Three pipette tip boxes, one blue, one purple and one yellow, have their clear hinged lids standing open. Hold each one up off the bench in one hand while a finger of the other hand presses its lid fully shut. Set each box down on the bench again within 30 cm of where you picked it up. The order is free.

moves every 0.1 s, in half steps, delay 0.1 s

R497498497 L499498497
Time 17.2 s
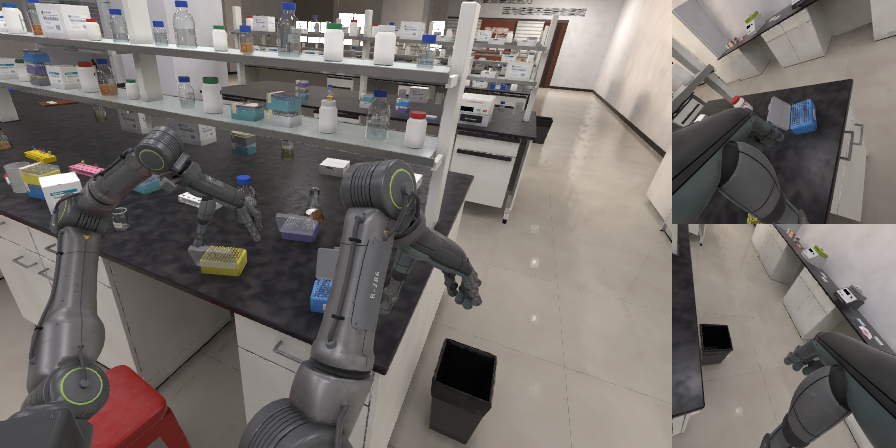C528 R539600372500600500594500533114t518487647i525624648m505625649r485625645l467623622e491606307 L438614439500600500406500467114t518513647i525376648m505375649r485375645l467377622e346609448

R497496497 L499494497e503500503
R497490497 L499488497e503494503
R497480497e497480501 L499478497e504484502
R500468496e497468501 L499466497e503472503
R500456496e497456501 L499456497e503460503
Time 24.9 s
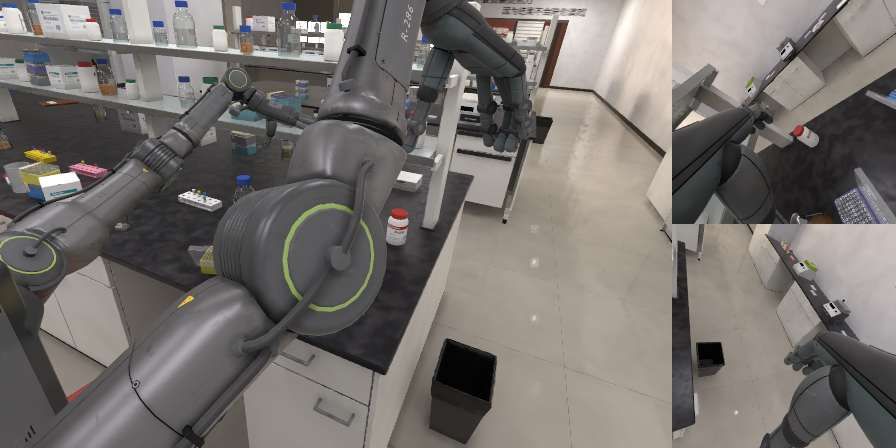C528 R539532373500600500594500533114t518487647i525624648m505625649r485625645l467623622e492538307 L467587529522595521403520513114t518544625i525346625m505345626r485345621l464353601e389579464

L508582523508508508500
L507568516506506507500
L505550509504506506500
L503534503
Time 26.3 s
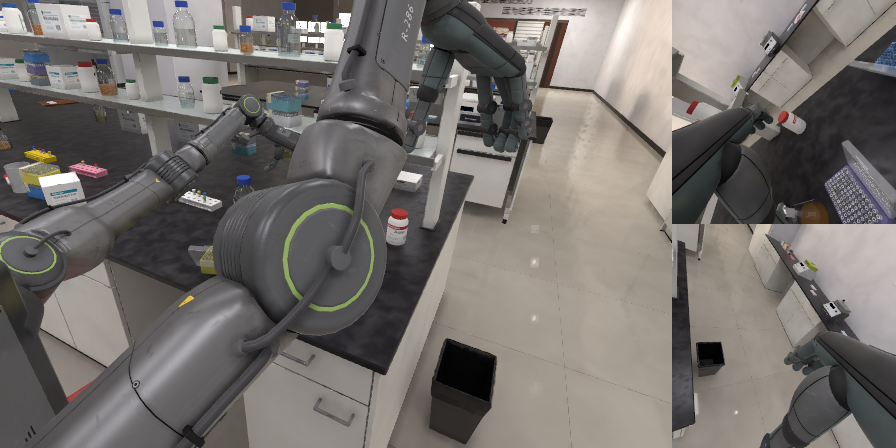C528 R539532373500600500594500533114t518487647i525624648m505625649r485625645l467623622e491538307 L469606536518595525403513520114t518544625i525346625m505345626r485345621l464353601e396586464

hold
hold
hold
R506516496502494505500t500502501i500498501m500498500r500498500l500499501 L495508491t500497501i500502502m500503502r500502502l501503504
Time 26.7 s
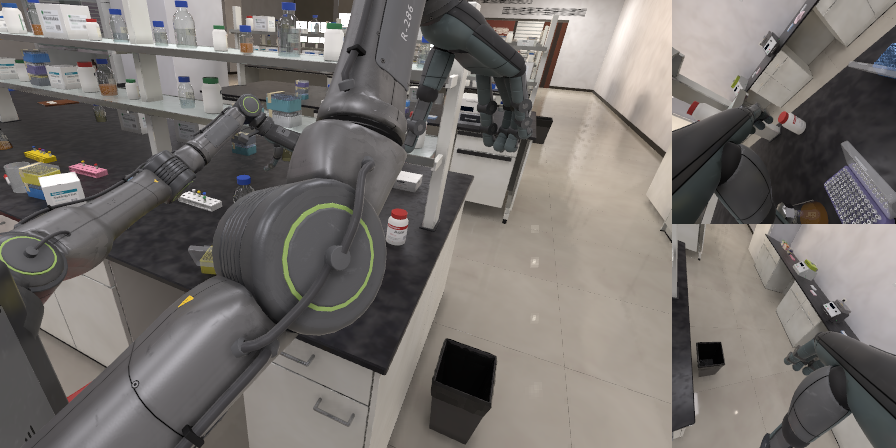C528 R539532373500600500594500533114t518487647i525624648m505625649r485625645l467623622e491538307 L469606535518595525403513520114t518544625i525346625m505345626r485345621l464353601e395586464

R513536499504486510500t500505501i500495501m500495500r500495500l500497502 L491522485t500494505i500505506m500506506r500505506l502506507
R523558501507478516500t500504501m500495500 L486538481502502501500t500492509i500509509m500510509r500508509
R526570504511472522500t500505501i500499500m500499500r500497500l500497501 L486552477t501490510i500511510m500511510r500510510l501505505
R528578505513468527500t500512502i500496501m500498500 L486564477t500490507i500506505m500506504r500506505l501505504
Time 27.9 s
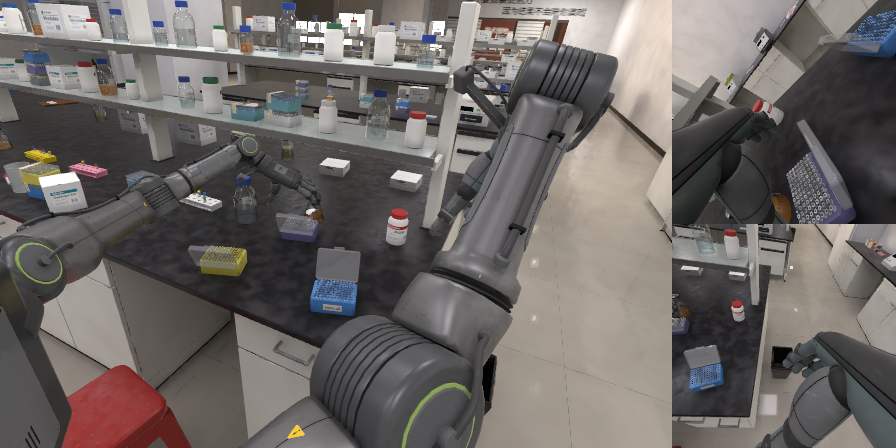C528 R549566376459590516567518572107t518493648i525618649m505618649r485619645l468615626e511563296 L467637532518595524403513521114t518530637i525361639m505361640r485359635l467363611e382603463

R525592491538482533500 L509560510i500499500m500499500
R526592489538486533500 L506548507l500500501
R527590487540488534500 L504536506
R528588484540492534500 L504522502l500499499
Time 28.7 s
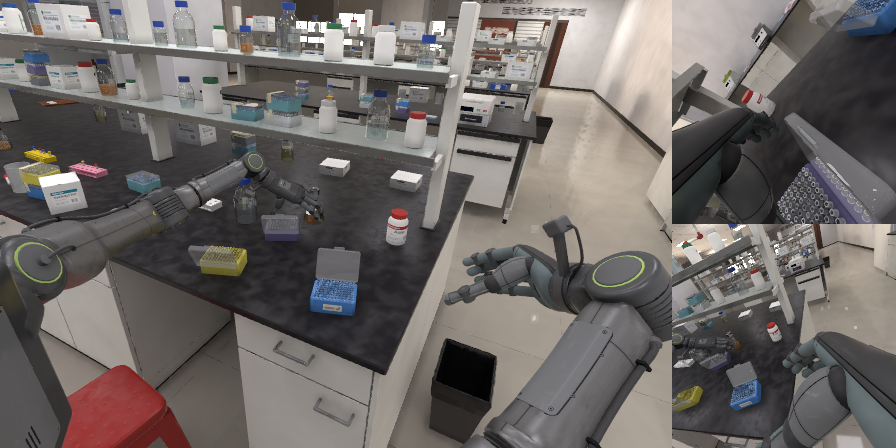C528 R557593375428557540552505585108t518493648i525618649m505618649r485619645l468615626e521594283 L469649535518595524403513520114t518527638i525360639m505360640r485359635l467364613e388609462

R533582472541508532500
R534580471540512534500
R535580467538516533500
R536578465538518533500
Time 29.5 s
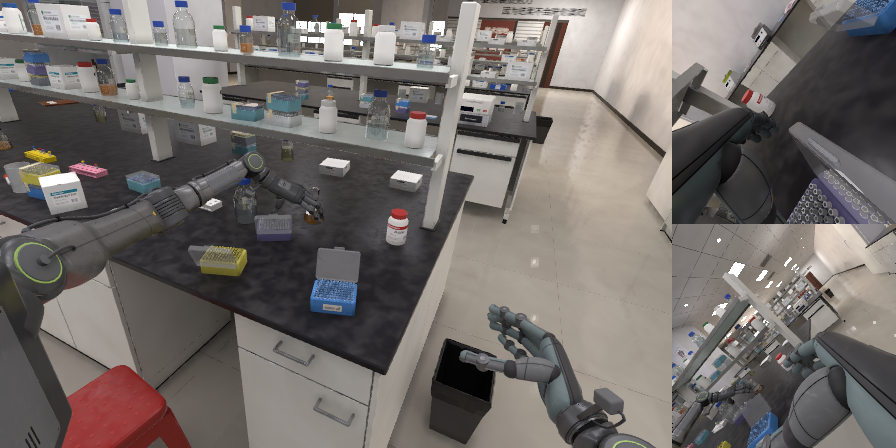C528 R569616367425508565565490576108t518493648i525618649m505618649r485619645l468615626e519621271 L469649535518595524403513520114t518527638i525360639m505360640r485359635l467364613e388609462

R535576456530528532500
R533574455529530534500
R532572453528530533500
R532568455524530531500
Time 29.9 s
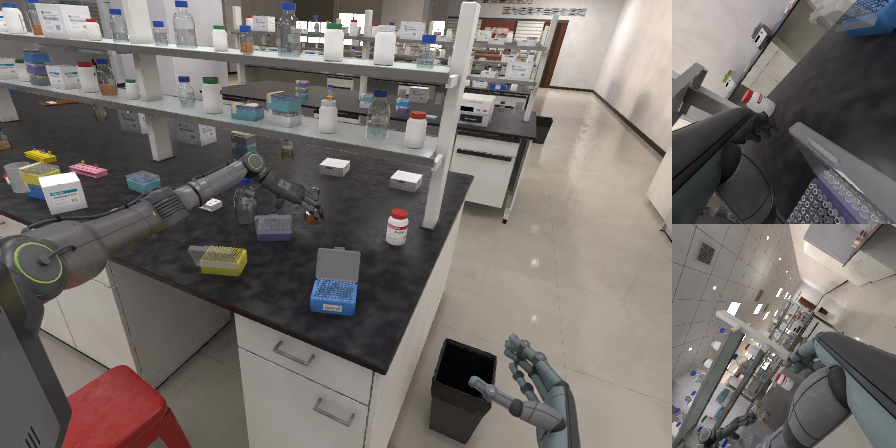C528 R575627362436484575577492563108t518493648i525618649m505618649r485619645l468615626e515634267 L469649535518595524403513520114t518527638i525360639m505360640r485359635l467364613e388609462

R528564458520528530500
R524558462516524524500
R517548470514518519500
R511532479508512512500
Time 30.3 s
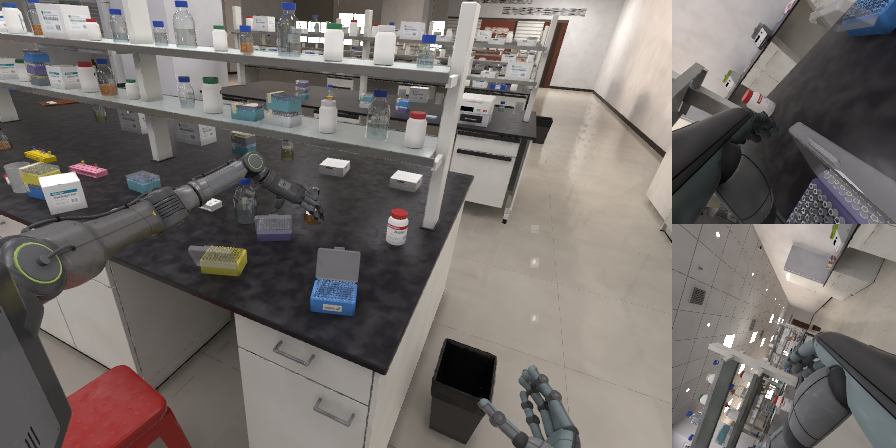C528 R581637356452467581586498551108t518493648i525618649m505618649r485619645l468615626e509646263 L469649535518595524403513520114t518527638i525360639m505360640r485359635l467364613e388609462

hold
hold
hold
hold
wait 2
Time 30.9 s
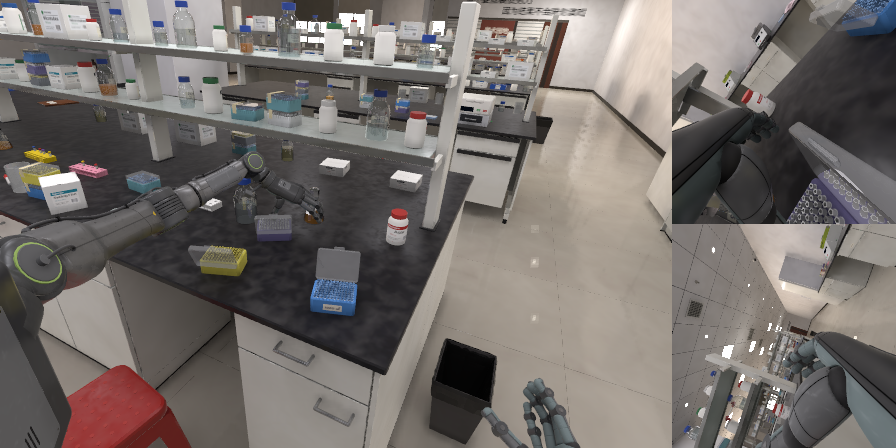C528 R583640354456463582588500547108t518493648i525618649m505618649r485619645l468615626e507648262 L469649535518595524403513520114t518527638i525360639m505360640r485359635l467364613e388609462

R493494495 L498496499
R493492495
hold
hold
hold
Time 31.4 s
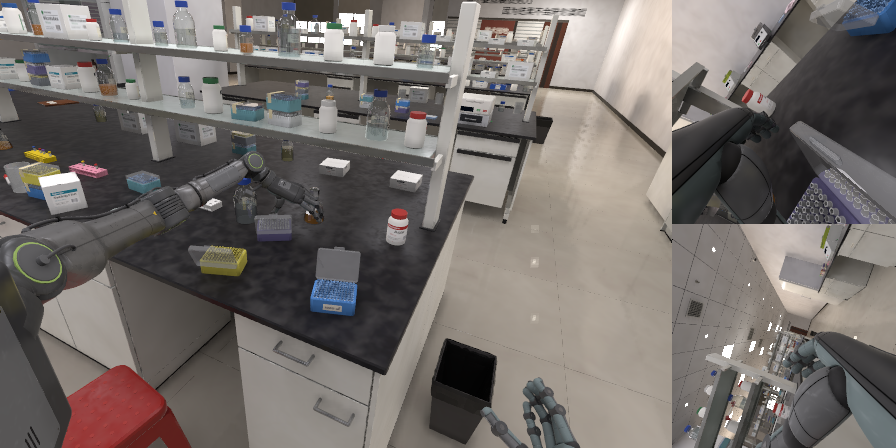C528 R582639354456463582588500547108t518493648i525618649m505618649r485619645l468615626e507649262 L469649535518595524403513520114t518527638i525360639m505360640r485359635l467364613e388609462

L495494496
L484486496498494499500
L469476496494488500500
L448462496487480499500
L427450494483474499500
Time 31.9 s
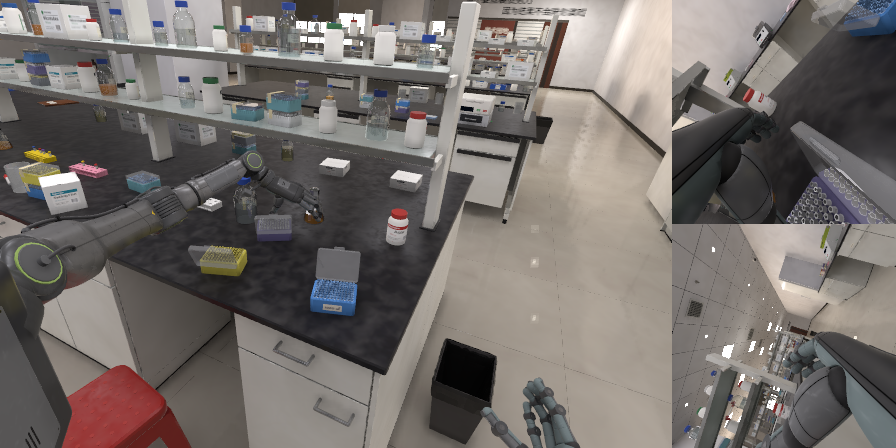C528 R582640354456463582588500547108t518493648i525618649m505618649r485619645l468615626e507649262 L467648535517596524402513517114t518527638i525360639m505360640r485359635l467364613e386609462

L409446495478468500500
L403452495478464500500
L415486497478468500500
L437522500483474499500
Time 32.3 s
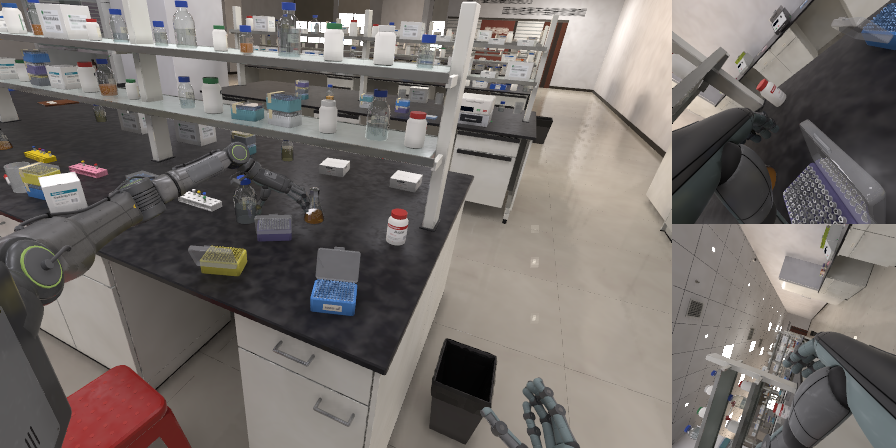C528 R582639354456463582588500547108t518493648i525618649m505618649r485619645l468615626e507649262 L455641534514598517401514500114t518527638i525360639m505360640r485359635l467364613e371603463

L466546503487484499500
L485550505
L495534502
R497496497 L498516499
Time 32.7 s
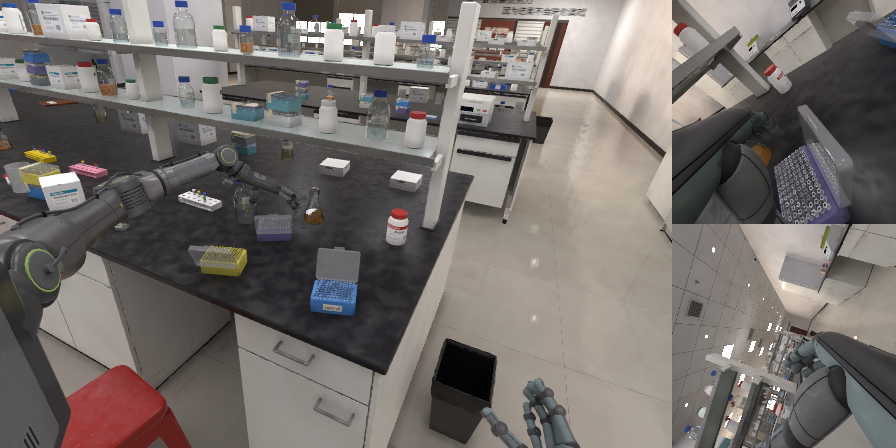C528 R582640354456463582588500547108t518493648i525618649m505618649r485619645l468615626e507649262 L447646535513599510402514488114t518527638i525360639m505360640r485359635l467364613e365602462

hold
hold
hold
R497498497
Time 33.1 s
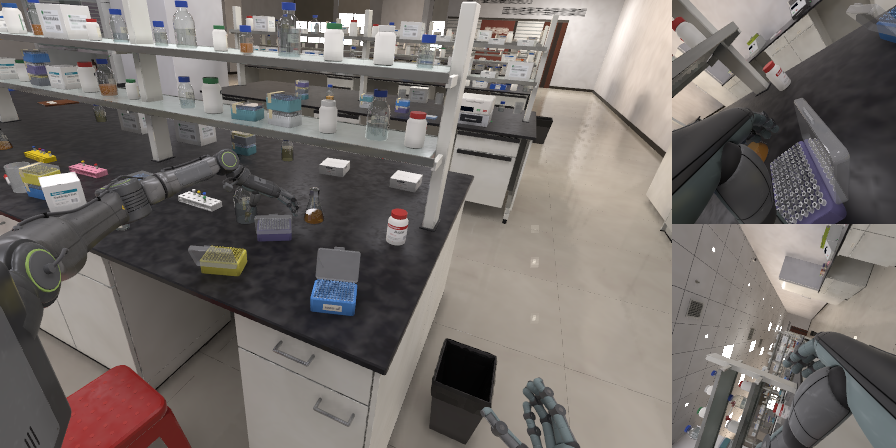C528 R582639354456463582588500547108t518493648i525618649m505618649r485619645l468615626e507649262 L447649535513599510402514487114t518527638i525360639m505360640r485359635l467364613e365604462

L500508496
L501526498
L503544499
L506556502
L506554502t500496502i500505503m500504503r500504503l499505504
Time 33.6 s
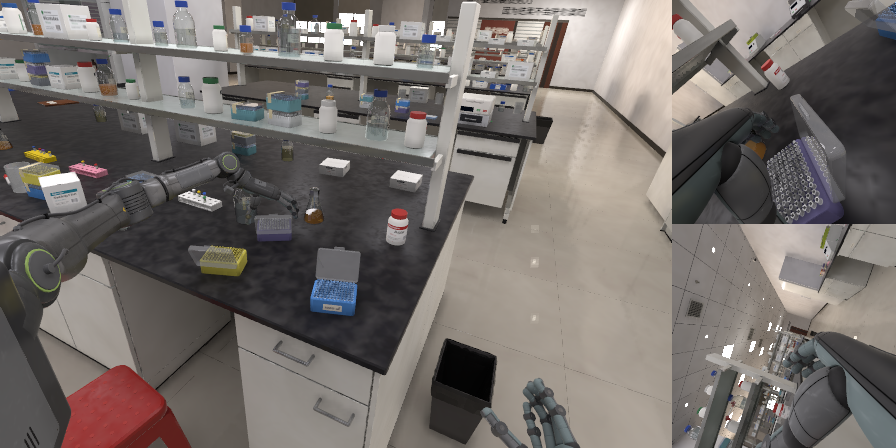C528 R582639353456463582588500547108t518493648i525618649m505618649r485619645l468615626e507649262 L447652535513599510402514487114t518527638i525360639m505360640r485359635l467364613e366606462

L506548502t500493504i500509505m500508505r500508505l499508506
L502534501t500490507i500511507m500511507r500511507l499510507
Lt500491506i500511507m500511506r500511506l500508505
Lt500493504i500511505m500511504r500511504l500505503
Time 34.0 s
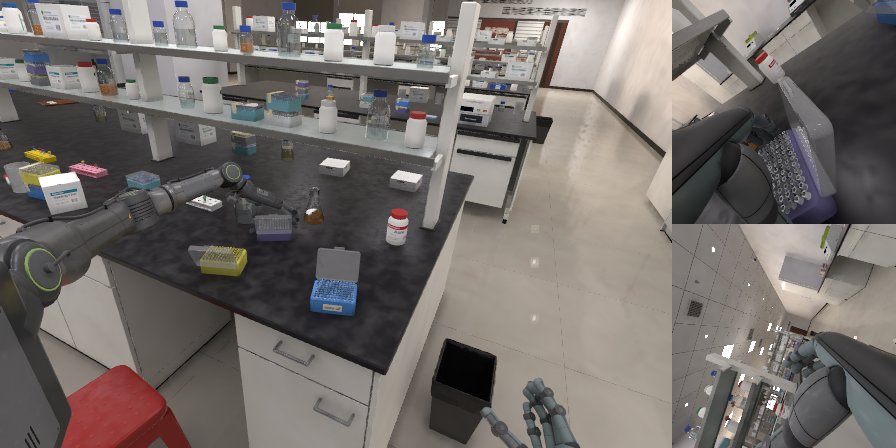C528 R582640354456463582588500547108t518493648i525618649m505618649r485619645l468615626e507649262 L449660536513599510402514487114t518521642i525368644m505367645r485367640l467375621e369611461

Li500502501m500511502r500511502l500504502
Lt501489504i500506502m500500499r500504501l499499500
Lt501487504m500497499r500502501
Lt500486504i500507502
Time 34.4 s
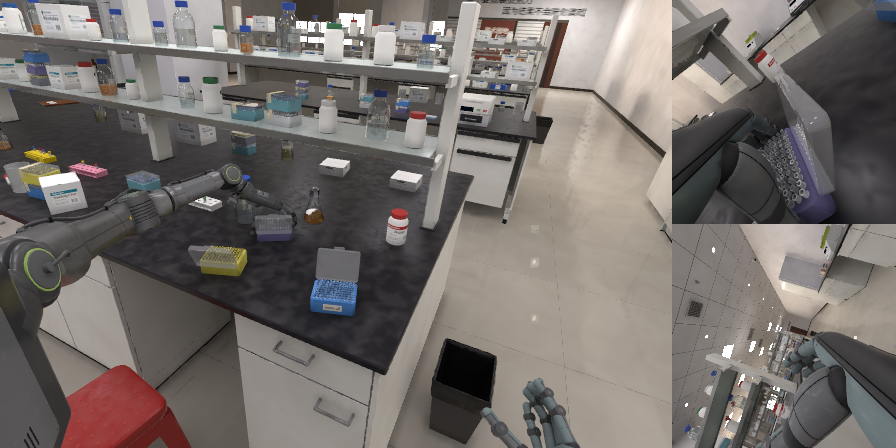C528 R582640353456463582588500547108t518493648i525618649m505618649r485619645l468615626e507649262 L449661536513599510402514487114t518519645i525371646m505377648r485377644l468383626e370612461

Lt500487504i500508503m500501501
Lt499488503i500510503r500504501
hold
Lt500485504i500512504m500502500
hold
Lt500485504i500512504m500502500r500505501
R497492497 L499494497t499483504i500513504
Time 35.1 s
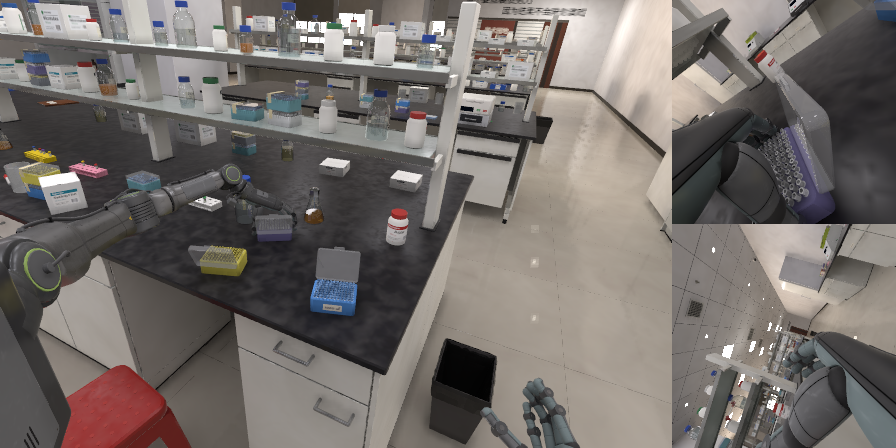C528 R582639354456463582588500547108t518493648i525618649m505618649r485619645l468615626e507649262 L449661536513599510402514487114t518515646i525371646m505375648r485376644l467381625e369612461

R499484497e504480506 L499486497e511492500
R499472497e504466506 L499474497t499481504i500514504m500503500e511480500
R497458497e504450506 L499458497t499481504i500515504m500504500e511464500
R495446496e504442506 L498444495e509452499
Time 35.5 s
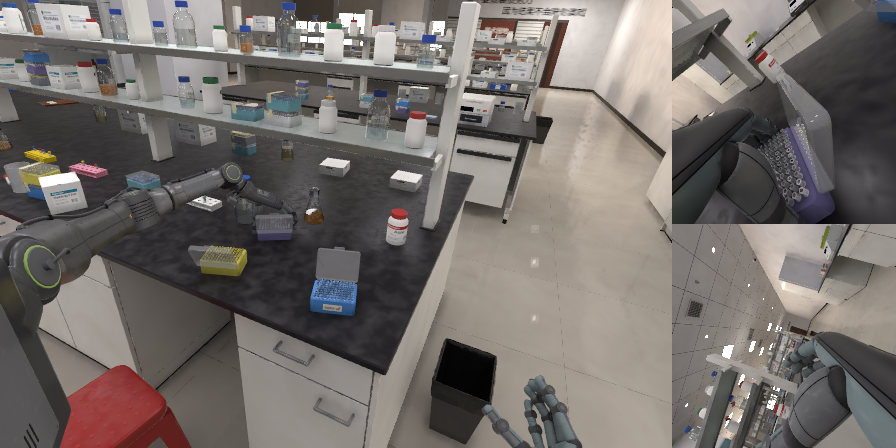C528 R582637354456463582588500547108t518493648i525618649m505618649r485619645l468615626e507648261 L449660536513599510402514487114t517513646i525371646m505375648r485376644l467381625e370610461

R495436496e503438503 L498432495t500480504i500516504r501506502e508444501
R497426497e503438503 L497422497t500479505m500504501e508438501
R497428497e503438503 L499426497t500478504i499516505m500505501e510440502
R497434497e503436503 L499432497t499476505i499517505e511444500
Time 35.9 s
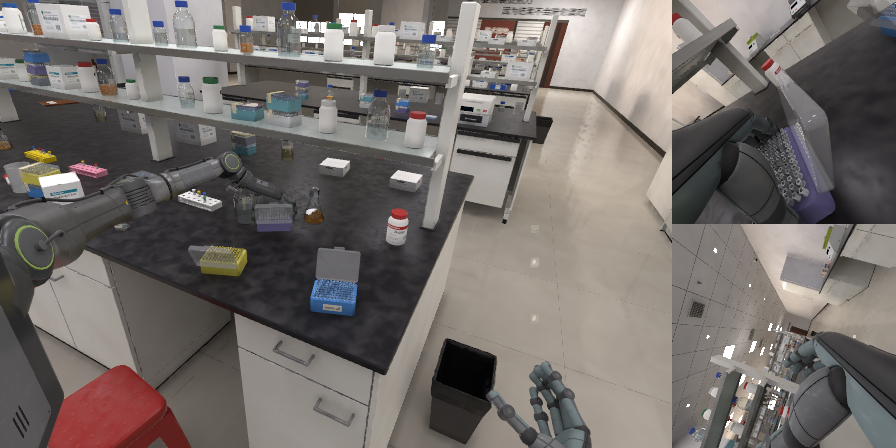C528 R582627354456463582588500547108t518493648i525618649m505618649r485619645l468615626e506640261 L449650536513599510402514487114t518514646i525372646m505375648r486376645l467381625e369602461

R497440497e504434506 L499438497e511446500
R497440497e504434506 L497438497t499475504i500521505m500506500e511446500
R496438498e504434506 L497436497t499473505r500506501e511446500
R496440498e504434506 L497438497t499472505m500507501e511446500
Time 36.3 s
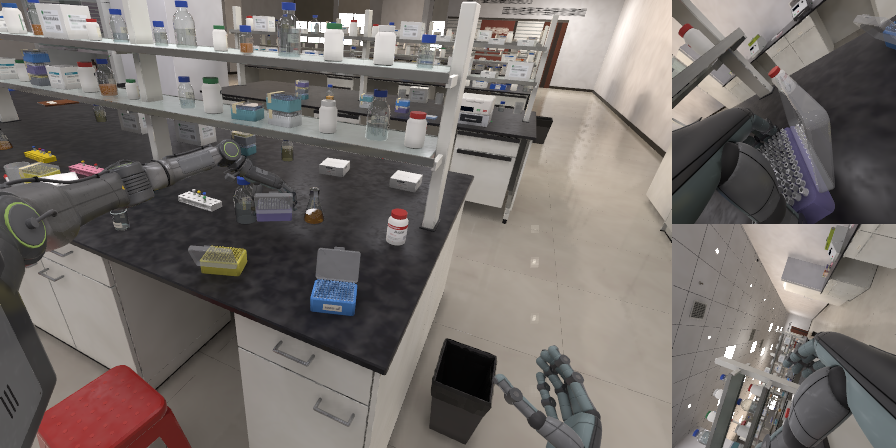C528 R582618354456463582588500547108t518493648i525618649m505618649r485619645l468615626e506631261 L449640536513599510402514487114t517513647i525372646m505376648r485376645l467381625e369592461

R497438497e504434506 L498438495t499472504i499521505m500507501e511446500
R497440497e504434506 L498440495t499470505r500507502e511448500
R497438497e504434506 L500438496t500469505i499522506m500508501e511448500
R497442497e504434506 L499440497e511448500
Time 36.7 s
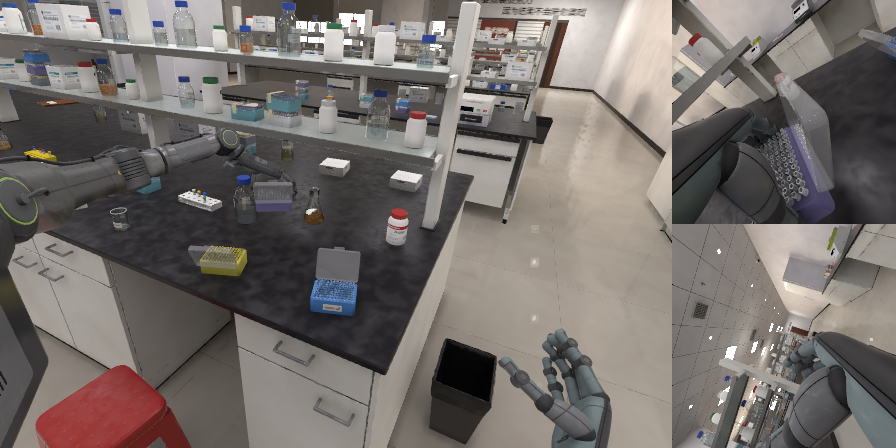C528 R582609354456463582588500547108t518493648i525618649m505618649r485619645l468615626e506622261 L449631536513599510402514487114t517512647i525372646m505376648r485375645l467381625e369583461

R497440497e504434506 L499438497t500467504i500524506m500509501e513448501
R497442497e504434506 L497440497i500526506e511448500
R497440497e504434506 L497440497t499466504i500527506e511448500
R497440497e504434506 L497440497t499465504m500510501e511448500
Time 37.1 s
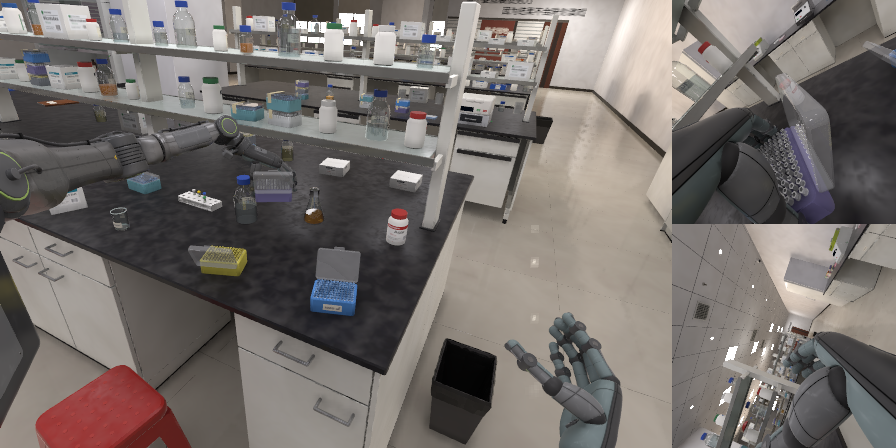C528 R582600354456463582588500547108t518493648i525618649m505618649r485619645l468615626e506613261 L449622536513599510402514487114t518511647i525372647m505376649r485376645l467381625e369574461

R497440497e504434506 L497440497e511448500
R497440497e504436506 L498438495e511448500
R497442497e504436506 L498440495e511450500
R495444496e504436506 L498442495e513450501
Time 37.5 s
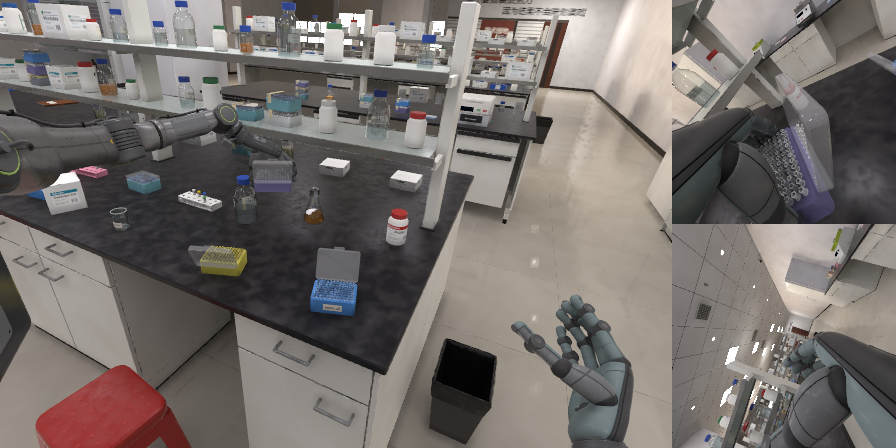C528 R582591354456463582588500547108t518493648i525618649m505618649r485619645l468615626e506604261 L449613536513599510402514487114t517512647i525372647m505376649r485375645l467381625e369565461

R495440496e504434506 L497438497e513448501
R495440496e504432506 L499438497e513446499
R497444497e505428509 L497442497e513448499
R497454497e507430509 L498452495e515456500
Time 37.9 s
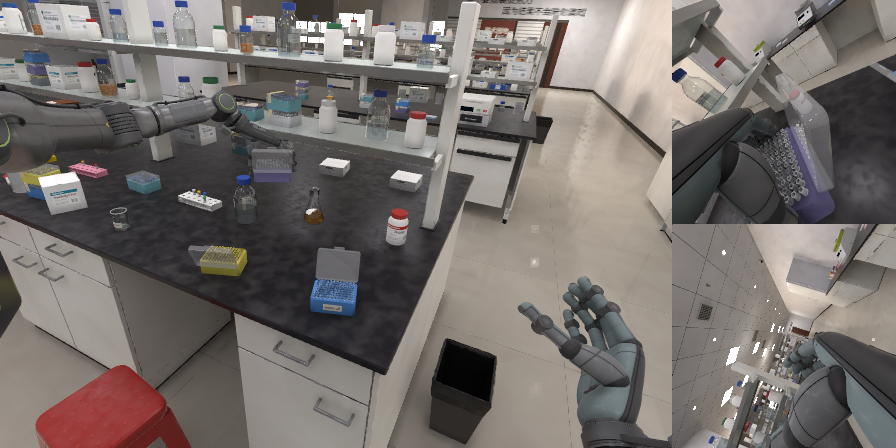C528 R582582354456463582588500547108t518493648i525618649m505618649r485619645l468615626e506595261 L449604536513599510402514487114t517512647i525372647m505376649r485375645l467381625e369556461

R497466497e507444509 L498464495e513468499
R497478497
Lt499465504i499527506
hold
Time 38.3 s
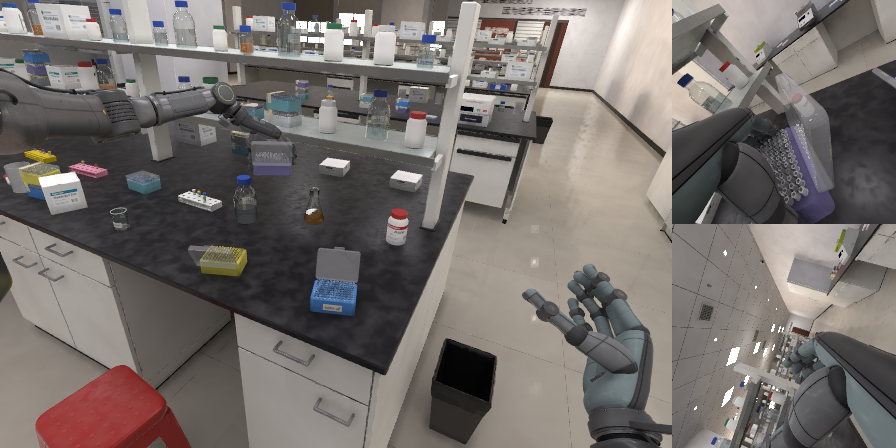C528 R582577354456463582588500547108t518493648i525618649m505618649r485619645l468615626e506587261 L449599536513599510402514487114t517512647i525372647m505376649r485375645l467381625e369550461

hold
hold
L511486479502502501500
L525480461502506501500
L544474434500514500500
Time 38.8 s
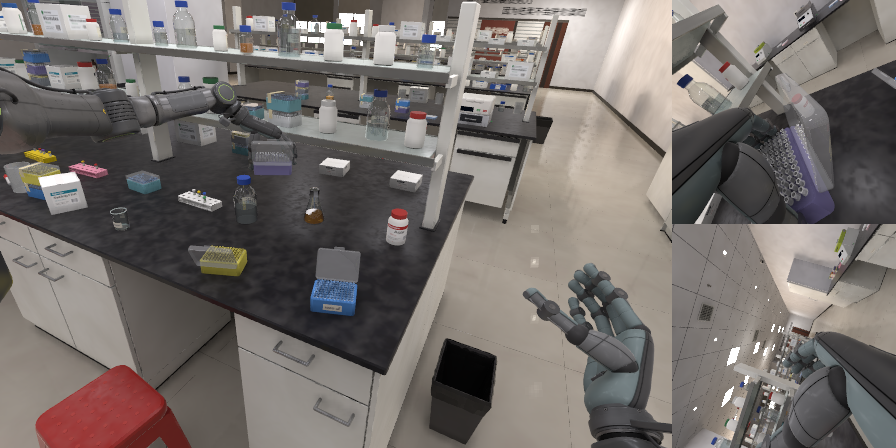C528 R582577354456463582588500547108t518493648i525618649m505618649r485619645l468615626e506587261 L450599535513599510402514488114t517511647i525372647m504376649r485375645l467381625e369549461

L560474412500520500500
L573472396500526500500
L579474386500528500500
L584474381500530500500
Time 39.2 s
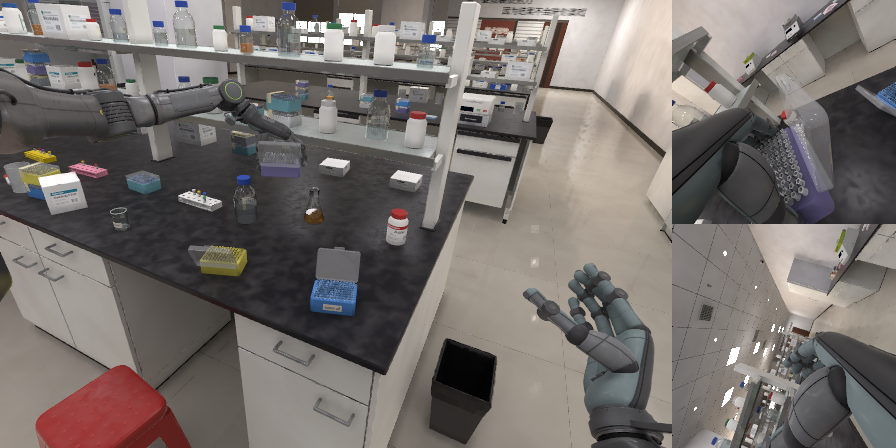C528 R582577354456463582588500547108t518493648i525618649m505618649r485619645l468615626e506587261 L459595523513599509401513498114t517511647i525372647m504376649r485375645l467381625e367550461

L584474379499530497500
L585476377499530497500t499466504i500528506m501510501r501508502
L587476378499528497500
L587476378498528499500
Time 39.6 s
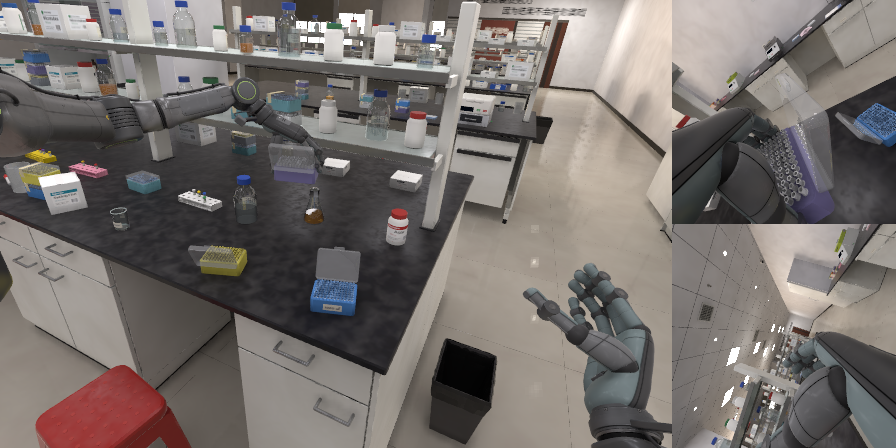C528 R582577354456463582588500547108t518493648i525618649m505618649r485619645l468615626e506587261 L473592504515599507402513514114t517512647i525372647m505376649r485375645l467381625e371553460

L587476378498526499500
L587476378498526499500
L587476378500526500500
L586476380500526500500
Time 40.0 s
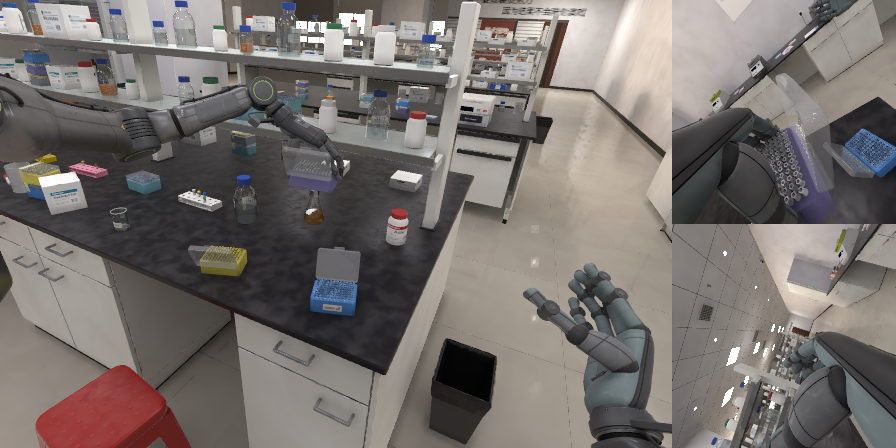C528 R582577354456463582588500547108t518493648i525618649m505618649r485619645l468615626e506587261 L487589485515599505405513528114t517512647i525372647m505376649r486375645l467381625e380559459

L586476380500526500500
L586476380498526499500
L587476378498526499500
L587478378499524497500t500467504i499528506m500510501r500507501
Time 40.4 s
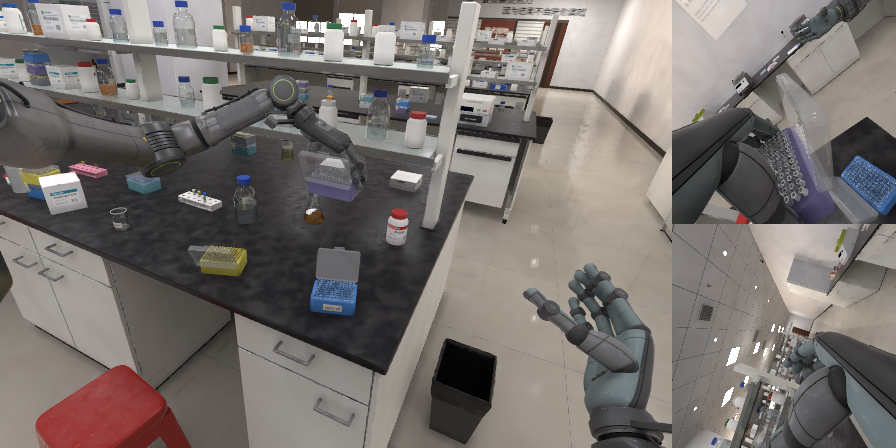C528 R582577354456463582588500547108t518493648i525618649m505618649r485619645l468615626e506587261 L502586467516599502410513542114t517512647i525372647m505376649r486375645l467381625e395566455

L587478378501524498500
L587478378501524498500
L587476378500526500500
L587476378500526500500
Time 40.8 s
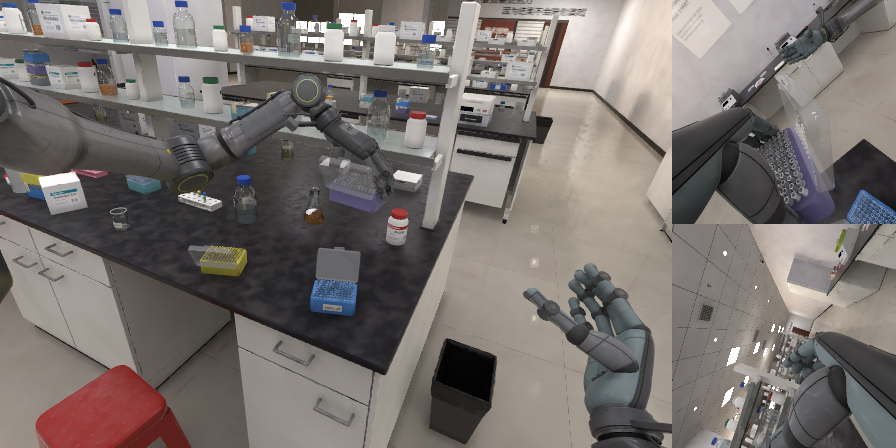C528 R582577354456463582588500547108t518493648i525618649m505618649r485619645l468615626e506588261 L516584448516599500416514553114t517512647i525372647m505376649r485376645l467381625e413572448

L587478378500526500500
L585478377500526500500i499529506r500508502
L585478377500526500500
L586476380500526500500
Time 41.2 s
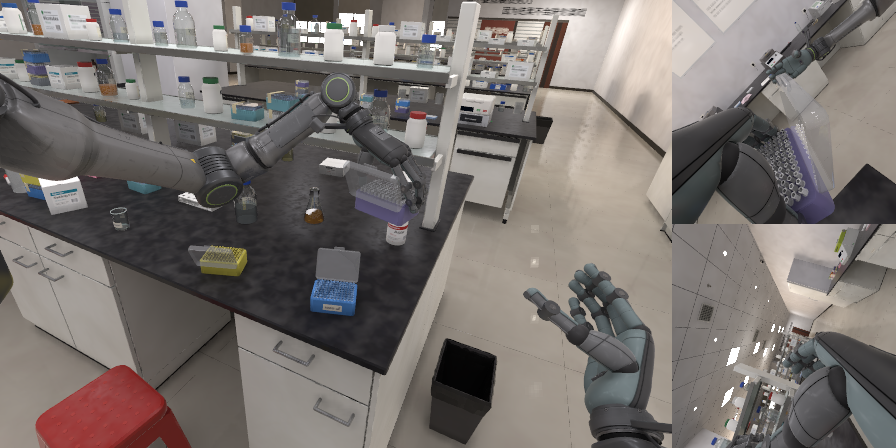C528 R582577354456463582588500547108t518493648i525618649m505618649r485619645l468615626e506588261 L530581429516599498425513565114t517512647i525372647m505376649r485376645l467381625e432574437

L587476378501528498500
L587478378499528497500
L585478377499528497500
L585478377500528500500
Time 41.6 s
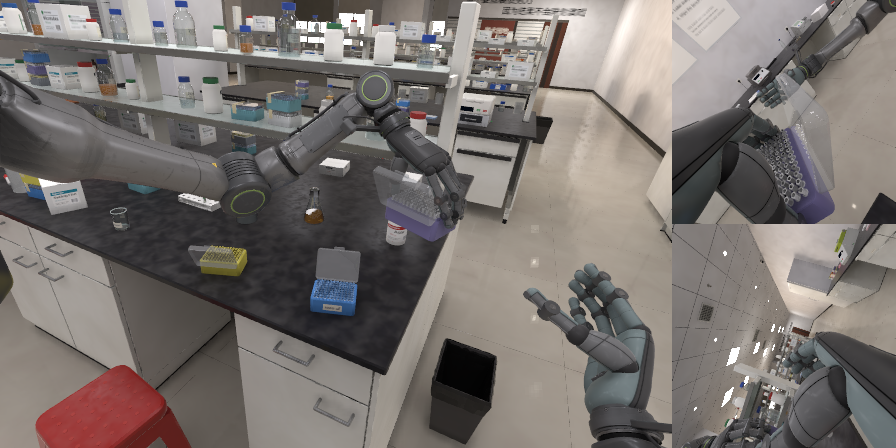C528 R582577354456463582588500547108t518493648i525618649m505618649r485619645l468615626e506588261 L544578411515599495436514575114t517512647i525372647m505376649r485376645l467381625e450572424

L584478379500530500500
L579478386501528498500
L573480396501526498500
L559482414501520498500
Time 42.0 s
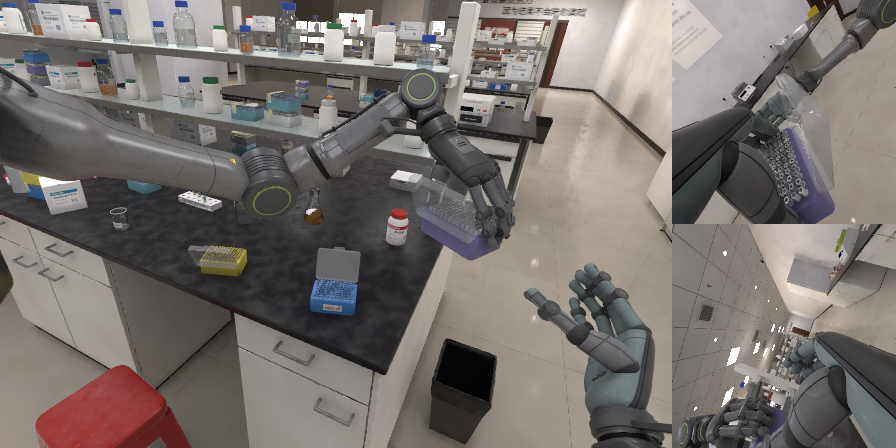C528 R582577354456463582588500547108t518493648i525618649m505618649r485619645l468615626e506588261 L558575392514599493448514584114t517512647i525372647m505376649r485376645l467381625e466565409

L544486434501514498500
L526490459
hold
hold
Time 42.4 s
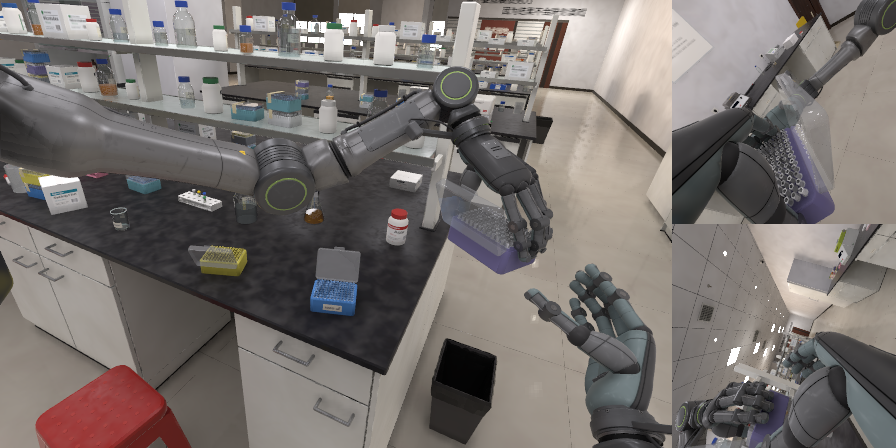C528 R582577353456463582588500547108t518493648i525618649m505618649r485619645l468615626e506588261 L566574382514599492455513588114t517512647i525372647m505376649r485376645l467381625e474558400

hold
hold
Lt501468505
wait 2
L496498500
Lt500467505r501506501
hold
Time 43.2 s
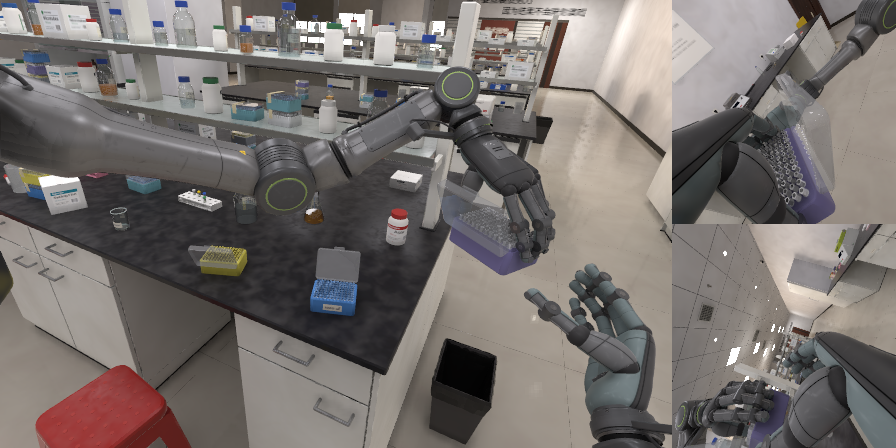C528 R582577354456463582588500547108t518493648i525618649m505618649r485619645l468615626e506588261 L566574382514599492455514588114t518513646i525373647m505377649r485377645l467381625e475558400

hold
R486498518502500501500
R478500538503500499500
R464500565504500500500
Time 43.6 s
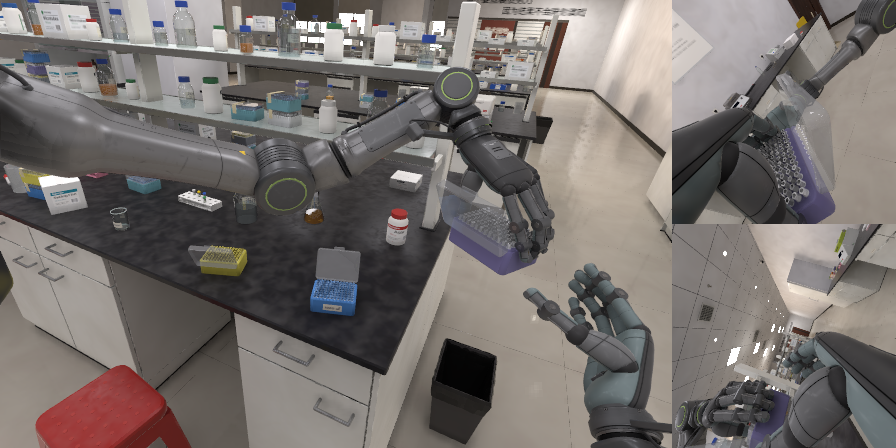C528 R582577355456462582588500547108t518493648i525618649m505618649r485619645l468615626e506588262 L566574382514599492455514588114t518513646i525373647m505377649r486377645l467381625e475558400

R456500581504500500500
R452500584
R455498577t500503500i500498500m500498500r500498500l500497501
R462496560t500506500i500494500m500495500r500495500l500494503
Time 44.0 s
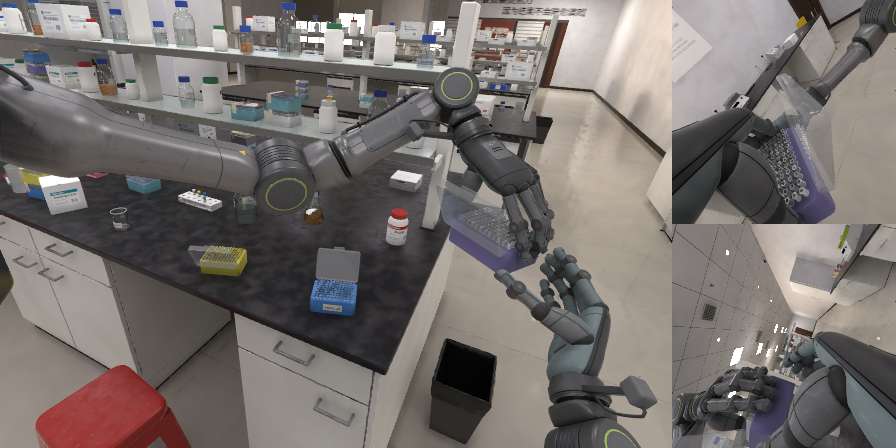C528 R576578367456460581588499547107t518493648i525618649m505618649r485619645l468615627e504587270 L566574382514599492455514588114t518513646i525373647m505377649r486376645l467381625e475558400

R468496547t500509500i500491500m500492500r500492500l499494502
R478496528t500510500i500490500m500490500r500490500l499495501
Rt500511500i500490500m500489500r500489500
Rt500506500i500495500m500495500r500495500
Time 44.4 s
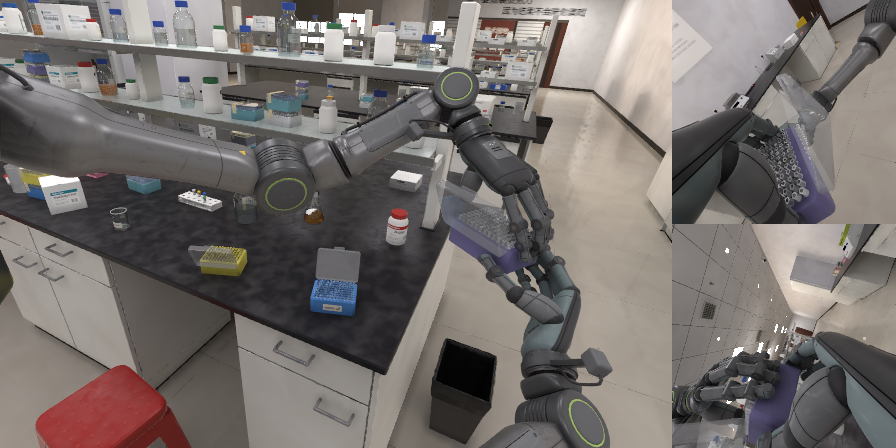C528 R572578375456460581588499547087t518503648i525607649m505608649r485609645l467605630e501586275 L566574382514599492455514588114t518513646i525373647m505377649r486377645l467381625e475558400

Rt500499500i500496500m500495500r500495500
Rt500515500i500493500m500497499r500495500l500498500
Rt501530498i500486500m500494499
Rt501543495i499481499m500491499l500499500
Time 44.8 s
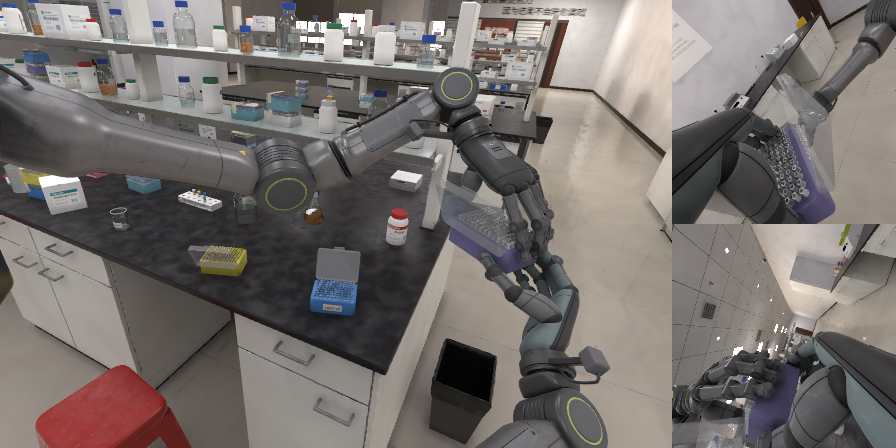C528 R572578375456461581588499547082t518505648i525604649m505605649r485602645l467603630e501586276 L566574382514599492455514588114t517513646i525373647m505377649r486377645l467381625e475558400

Rt502539495
Rt502537496i499480499m500489499r500498500l500498500 L495496496
Rt502534496i500481499
R495496496500500500500t501531497i500482499m500490499 Lt500484504i500514504m500504501r500503501l500499500
Rt501530497i500484499 Lt501500500i500501500m500500501r500500501
Rt501528498m500491500 L495494496t500500501i500499500m500499500r500499500
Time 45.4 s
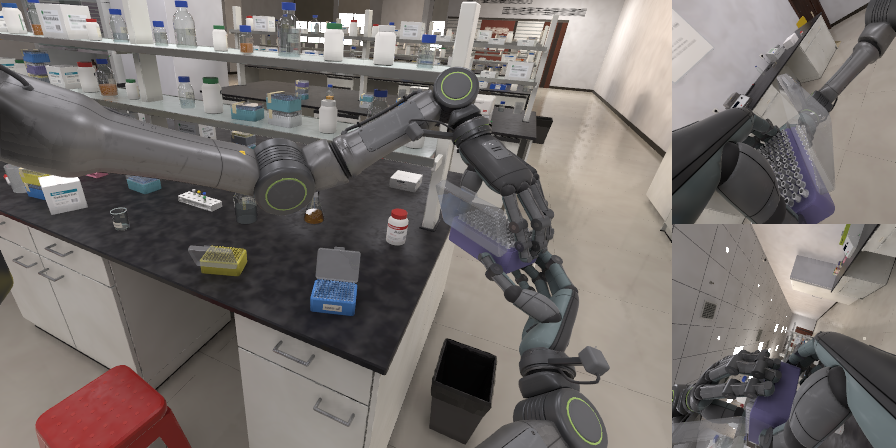C528 R572578375456461581588499548080t518507648i525604649m505605649r485599645l467600630e501586276 L566574382514599492455514588114t517515646i525373647m505377649r485376645l467381624e475558400

Ri499485500 Lt500499501
Rt501527498 Lt500498501i500500499m500499500r500499499l500499500
Rt501526498 L497496497i500501499m500499499r500499499l500499499
Rt502527498m500491499 L497486497t501500500i500497497m500495497r500495497l500496498
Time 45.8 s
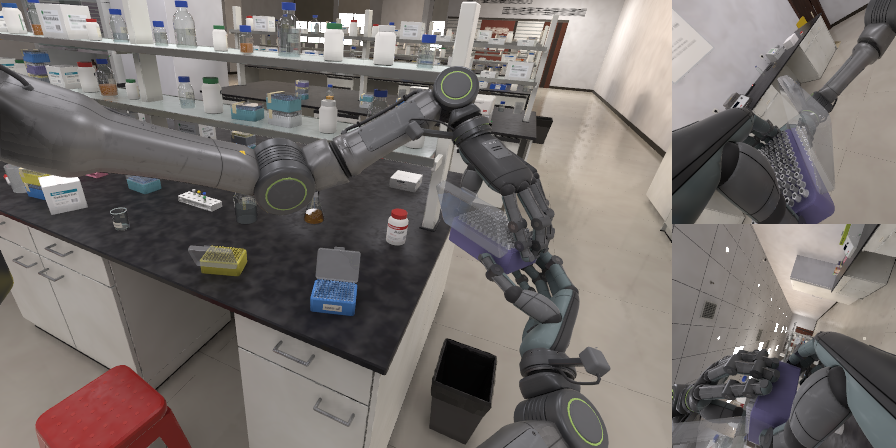C528 R572578375456461581588499548081t518507648i525605649m505605649r485599645l467600630e501586276 L566574382514599492455514588114t516519644i525370646m505375649r485375645l467380624e475558400

Rt502529498i500483500m500490499 L495466496t502503497i500497495m500492495r500492495l501494496
L492436494t501507494i500487489m500490494r500491494l500488492
L485406494i500488490r500492495
Rt502531497i500482499 L470388488500498500500t500503498i500494496m500497498r500496498
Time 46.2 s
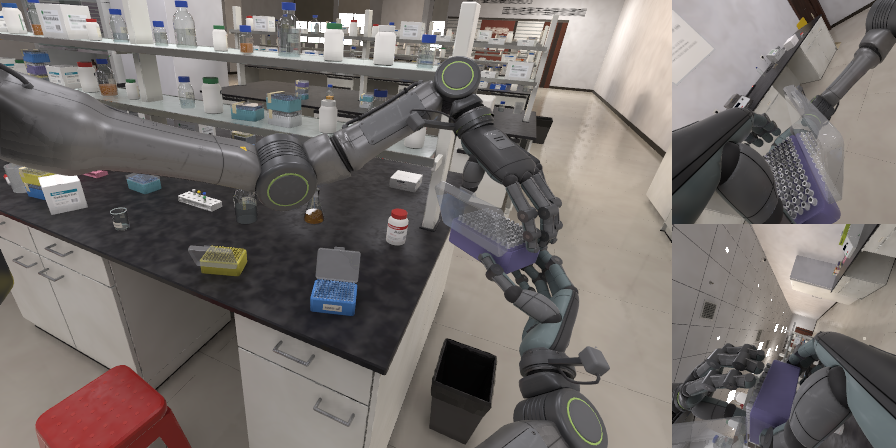C528 R572578375456461581588499547080t518507648i525605650m504606649r485599645l467600630e501586276 L565568382514599492455514588114t518524641i525363639m505366643r485366639l469375621e475556400

Rt502533497i500481499m501489499 L450380479497496501500t501499501i500502503r500499500
Rt503533496 L430392471495488502500i500505504
L416416468490476504500t500499500i500504503
L407444464484464507500i500503502
